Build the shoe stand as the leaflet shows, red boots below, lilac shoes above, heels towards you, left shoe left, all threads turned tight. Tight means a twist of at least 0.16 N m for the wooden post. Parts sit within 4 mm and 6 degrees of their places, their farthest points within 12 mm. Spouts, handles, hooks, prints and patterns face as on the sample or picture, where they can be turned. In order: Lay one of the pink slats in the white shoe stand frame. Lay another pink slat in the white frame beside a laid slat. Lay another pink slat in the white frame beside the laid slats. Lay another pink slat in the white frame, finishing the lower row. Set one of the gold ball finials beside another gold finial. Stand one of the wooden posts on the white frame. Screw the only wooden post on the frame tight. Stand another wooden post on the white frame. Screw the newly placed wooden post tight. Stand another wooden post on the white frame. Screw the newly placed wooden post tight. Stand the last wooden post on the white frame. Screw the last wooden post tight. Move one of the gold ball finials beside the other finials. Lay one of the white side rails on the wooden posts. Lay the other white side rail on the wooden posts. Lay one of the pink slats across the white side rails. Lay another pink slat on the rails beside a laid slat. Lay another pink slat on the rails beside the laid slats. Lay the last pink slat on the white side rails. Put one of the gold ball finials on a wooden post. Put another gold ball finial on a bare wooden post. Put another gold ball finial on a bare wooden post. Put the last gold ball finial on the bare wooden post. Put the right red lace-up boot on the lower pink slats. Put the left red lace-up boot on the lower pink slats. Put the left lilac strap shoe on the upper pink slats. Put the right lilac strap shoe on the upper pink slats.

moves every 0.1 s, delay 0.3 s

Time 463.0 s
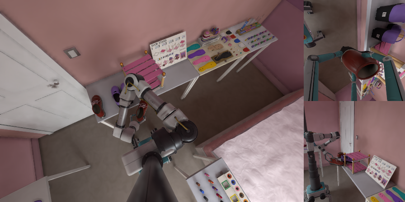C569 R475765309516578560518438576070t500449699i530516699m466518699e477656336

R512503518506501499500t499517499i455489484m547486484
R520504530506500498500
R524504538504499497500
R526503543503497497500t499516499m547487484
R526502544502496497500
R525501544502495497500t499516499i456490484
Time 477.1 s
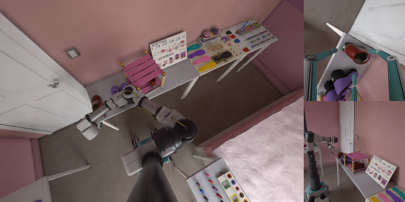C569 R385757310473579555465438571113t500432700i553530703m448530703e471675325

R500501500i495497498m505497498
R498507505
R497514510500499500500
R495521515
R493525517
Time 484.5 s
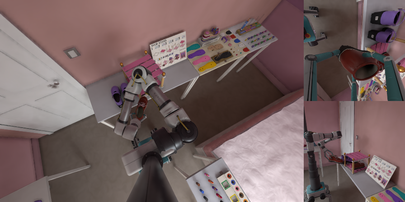C569 R477756309510582556515443581077t500440699i532518699m466518699e488655344

hold
hold
hold
R499498499502500500500
hold
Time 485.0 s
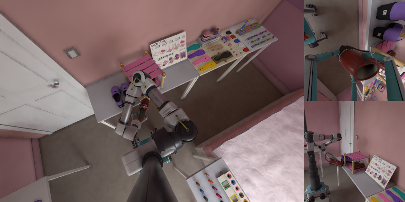C569 R478765309514582556519442579077t500440699i532518699m466518699e487661343

hold
R505500507503498498500
R511502517503496497500
R518504529504494495500
R523505537503493495500
R525505541503491495500t499533497i463481487m539475485
R524504541503490495500
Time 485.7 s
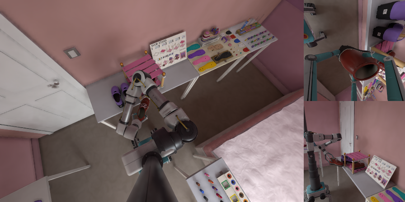C569 R480765313513581558516441579077t500440699i532518699m466518699e489659345

R522502540503488496500
R520501540503486496500
R518499540502484497500
R517498540501482498500e568490526
R514497539500480499500e579493526
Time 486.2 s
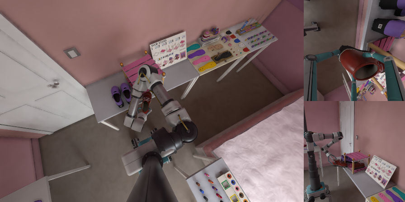C569 R489768330510578561501438579077t500440699i532518699m466518699e500652351

R513497539500479501500e587492523
R509496539501478502500
R506495537501478502500t499533497i464480487m541476484
R503496535500478502500e577483502
R502496535500479502500e585487499
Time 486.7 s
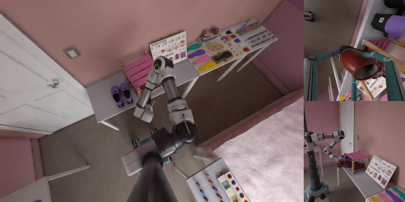C570 R494768345496579561482440578077t500440699i532518699m465518699e522646358

R503496535500482502500e585493495
R502497534500484503500e572493491
R500497532500486503500e564499488
R499498531501487503500e554502488
R498498530501489503500e543502489
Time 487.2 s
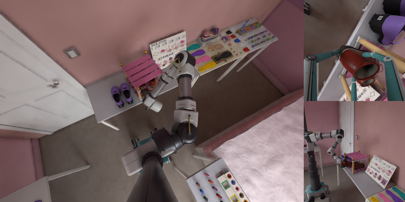C570 R493768362475580554460440569077t500440699i533518699m466518699e556639358

R496498528501491503500e533503491
R494499526501493503500e526506493
R492499524501495503500e523510494
R491499522e517512496
R489499520t499533497i465481487m541477484e514516497
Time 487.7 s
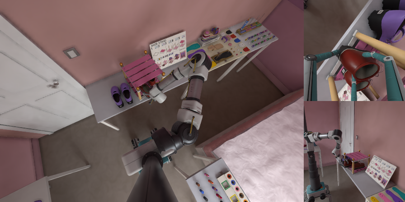C570 R492768373465580549451440563077t500440699i533518699m466518699e569639355

R487499517502501502500t499533497e509517499
R485499515502502502500t499533497e506520500
R485499513502503502500t499533497e500518502
R484499511502504502500t499533497e496516503
R484499509502504501500t499533497e493514504
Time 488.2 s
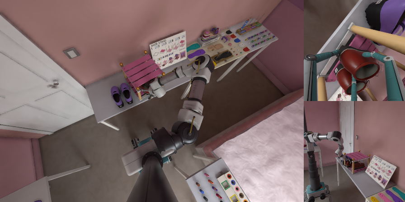C570 R487769383461579547450439561077t500441699i533518699m466518699e574644354

R484499508501505501500t499533497e493514504
R484498508502505500500t499533497
R486498506501505501500t499532497m541476484e495513502
R489497504t499533497e498510501
Rt499533497
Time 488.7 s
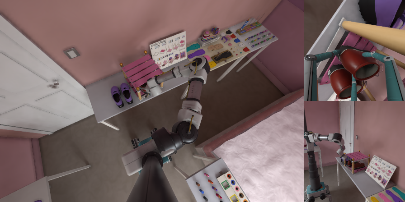C570 R482770388463579550454438563077t500441699i533518699m467518699e571648356

R498497500t499533497e504504499
R500497499502500500500t499533497e505504499
Rt499533497e504503499
Rt499532498i464482488
Rt499533498
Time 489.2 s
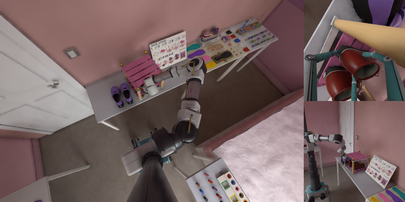C570 R478770390465579551456438566077t500441699i533518699m467518699e568651357

R500499498501500501500t499533498
R502503498500501502500t499533497e510510497
R502506498t499532497e512514497
R502506498t499532498
R500504498501500502500t499533498e510513497
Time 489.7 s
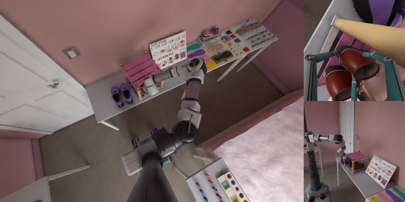C570 R479770390466579551456438566077t500441699i533518699m467518699e569652356

R500501498t499532498e509509497
Rt499532497
Rt499532498
Rt499532498m541475484
Rt499532498
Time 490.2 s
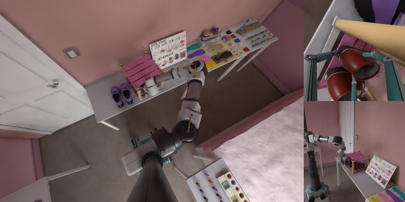C570 R479772390465578551458438566077t500441699i533518699m467518699e571656356

Rt500490500i502501499m507496498
Rt500479498i519511501m481511501
Rt500478498
Rt500480497i518512500m481511500
R499500499499500499500t500496501i519511498m493505499
Rt500504502i514508499m501500500
Rt500508502i509506500m504498500
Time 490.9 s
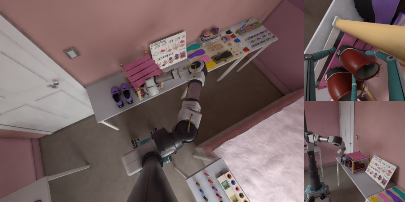C570 R479772390464578551458438566117t500419697i550528700m450528700e572656356

Rt500506501m504498500
Rm503499500
hold
hold
hold
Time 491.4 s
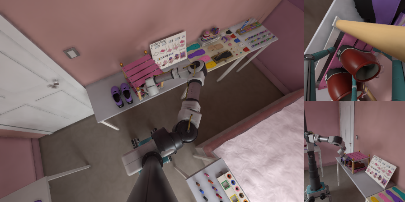C570 R479773390465579550457439567127t500423699i566539699m451528699e571656356

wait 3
R505500493498501505500e521511492
R510501488495502509500e538518485
R516500484492503513500e549518479
R518496484492502514500e550513476
R519489485494501511500e547507475
R519483486496499508500e542499476
R519478487498498505500e538493477
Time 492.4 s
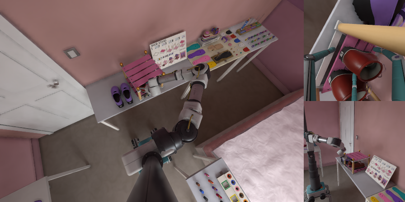C570 R481773387460579547463439570127t500423699i566539699m452528699e580660353

R519476487499498504500
R521476485499498503500
R523476483e539496469
R526477479500499502500
R529477476
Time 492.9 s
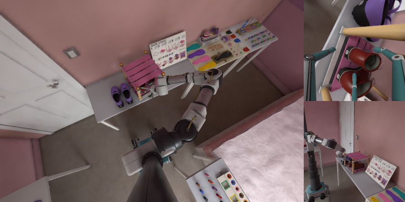C570 R489766381451576542470439574127t500423699i566539699m452528699e599659341

R528477476500500500500
R523474478499500499500
R513467482498500497500
R501461483497500495500
R489460474496501492500
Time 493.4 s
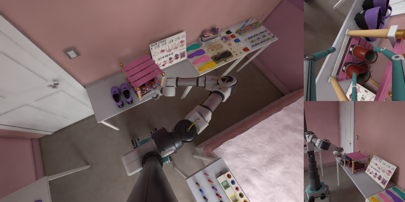C570 R500757373449575542471439574127t500423699i566539699m452528699e614658327

R479465462495501490500
R470478449495502489500
R464489443495502489500e446485553
R456497444495502488500e420483566
R448501449494502487500e400485568
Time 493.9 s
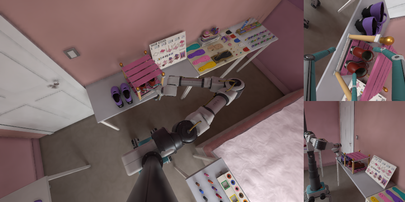C570 R500744365455580539467445577127t500423699i566539699m452528699e614655326

R440503459494502487500e385489561
R433503467494502487500e381494547
R428503478494502487500e386496533
R426502487494502488500e395500519
R424501497495502489500e407500508
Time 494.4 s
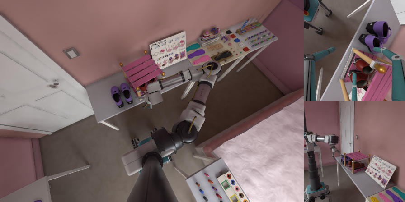C570 R481743342473591532460459582127t500423699i566539699m452528699e571648356

R425504503495502490500
R426503511496501491500
R427501516496501492500
R429501519496501493500
R433503521497501494500
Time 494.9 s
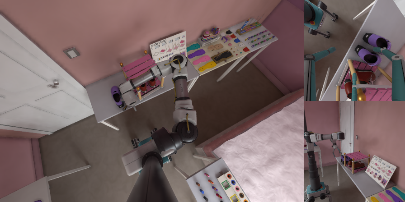C570 R453744339490596526457472586127t500423699i566539699m452528699e531648360

R445507519498501495500
R459511517499501496500
R475514511
R488514506
R495510502
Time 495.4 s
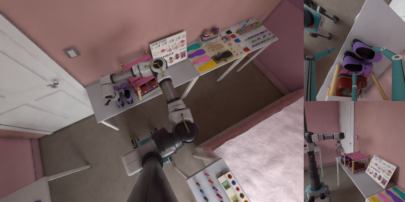C570 R427746347501598521456482588127t500423699i566539699m452528699e508652354

hold
hold
R500500499
hold
hold
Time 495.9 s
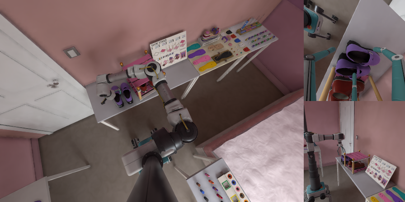C570 R423751349502598520456482588127t500423699i566539699m452528699e505655353

R500499499
Rm498501500
Rt500501500m493504500
Rt500498500i502501500m486508500
Rt500492500i507504500m482510500
Rt500488500i512506500m482510500
Rt500486501i512506501m484509500
Rt500493501i510506500m485508500
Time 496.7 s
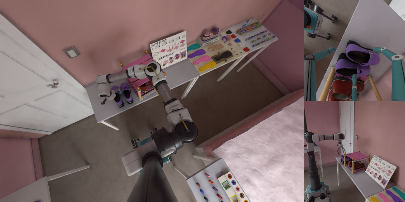C570 R423751349502598521456482588136t500422699i567539699m441534700e505655353

Rt500493500i505503500
hold
Rt500503499i498499499m503499499
Rt500503499i490494503m510494503
Rt500504499i488493503m512493503
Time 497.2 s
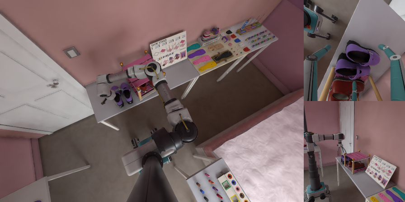C570 R423751349502598521456482588175t500407700i583548700m417547700e505655353

Rt500508500i487492503m513492503
Rt500509501i491495501m509495501
Rt500510501i492495501m508496501
Rt500510500i492496500m507496500
Rt500508500i493496500m507496500
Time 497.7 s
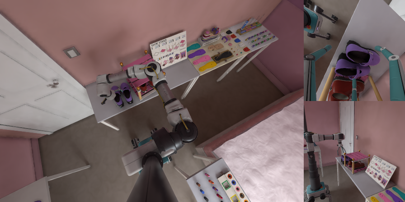C570 R423751349502598521456482588155t500411699i571541702m430540702e505655353

Ri494497499m506497499
Ri494497499m506497499
Ri494497499m506497499
Ri494496499m506496499
Ri494496498m506496498
